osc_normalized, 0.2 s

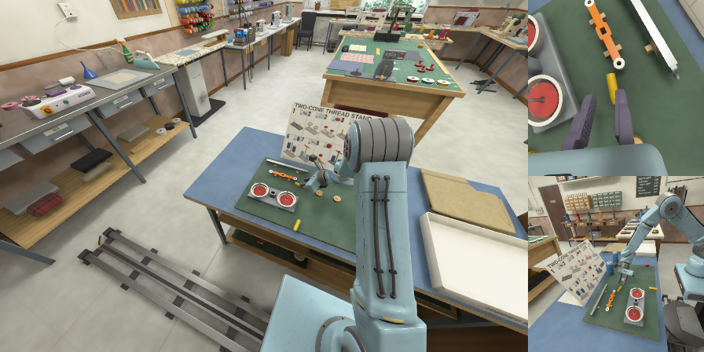R 574 245 64, 18 67 -72, 96 -27 0, 27. Base. Head 23 48. Camera 14 215 676, 62 26 -74, 39 -92 0

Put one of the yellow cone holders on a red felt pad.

[0.030, -0.037, -0.020, 0.017, -0.003, 0.057, 0.25, 0.000, 0.000, 0.000, 0.000, 0.000]
